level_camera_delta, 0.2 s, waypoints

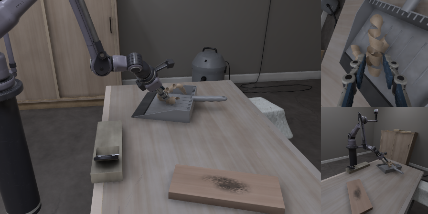R 7 428 1021, 37 68 63, 41 49 -77, 31. Camera 1218, 0 43 90, 100 0 0

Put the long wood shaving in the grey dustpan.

R500500500500500500534
